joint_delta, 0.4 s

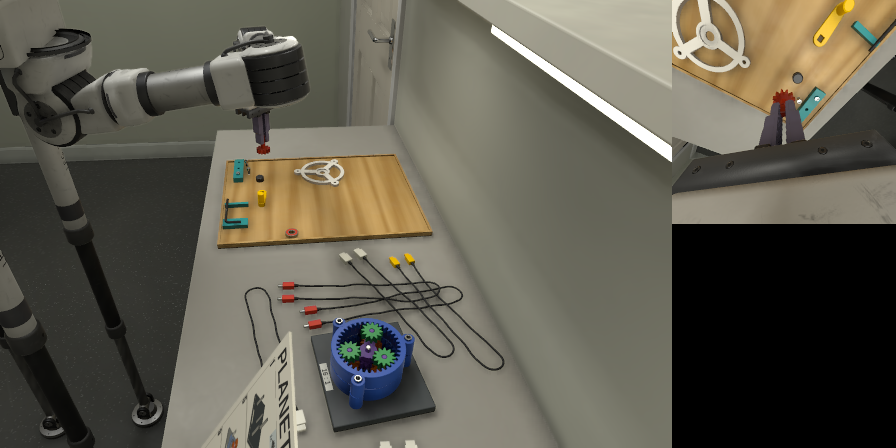R joints 17 102 -94 121 -82 80 147, 546 286 114, 1 1 -100, -70 -71 -1, 7. Torso joints 639. Base. Camera 587 -802 641, 11 80 -59, 99 -12 2

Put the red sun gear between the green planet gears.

R680511520571510506437493 T499 B500500500
